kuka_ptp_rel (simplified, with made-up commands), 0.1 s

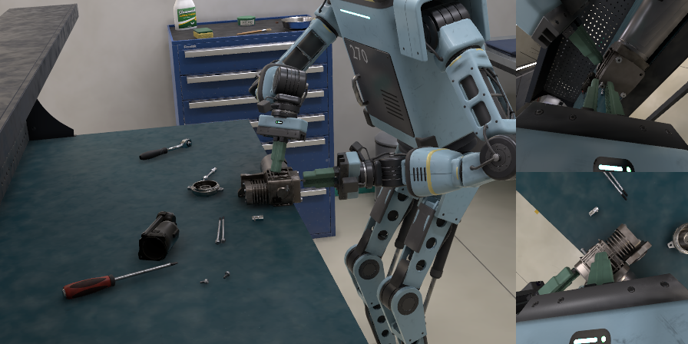R joints 67 1 -72 100 -147 90 36, 411 125 91, 31 30 -90, 72 -70 2, 0. L joints 8 47 -57 123 -86 -52 -145, 345 164 62, 97 -24 -1, -9 -31 -95, 14. Torso joints 468. Base. Camera 959 1721 697, -28 -90 -34, -95 32 -5

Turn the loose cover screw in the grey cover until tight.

L: PTP_REL {A1 0.03, A2 -0.28, A3 -0.03, A4 -0.35, A5 -0.38, A6 -0.23, A7 0.14}
L: GRIP(17.8)
